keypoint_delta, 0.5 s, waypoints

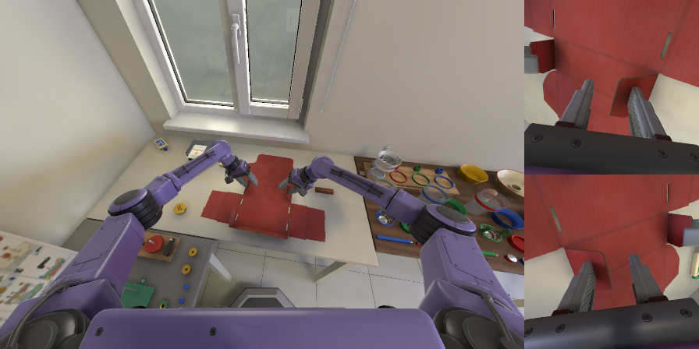R 108 654 436, -52 85 11, -83 -53 18, 46. L -54 655 469, 51 85 -11, -83 52 18, 46. Base. Head 0 52. Camera 725, 0 78 62, 100 0 0

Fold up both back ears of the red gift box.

R466534507496497501504501500 L534534493504498499497503500 E500500
